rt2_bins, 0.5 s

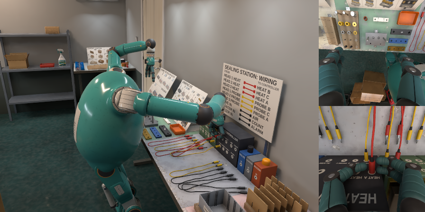R 537 -188 94, 2 -1 -100, -5 100 -1, 19, tips 0 -19 129, 12 17 131, -12 17 130. L 300 360 336, 0 0 -100, 0 -100 0, 126, tips 0 75 145, 12 -74 147, -12 -74 147. Base. Camera -164 -1268 733, 29 89 -34, 95 -31 1

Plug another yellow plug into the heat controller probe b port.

0 127 128 133 128 128 128 215 128 129 128 128 127 128 128 127 128 128 128 128 128 128 128 0 128 128 128 128 128 128 128 128 128 128 128 128
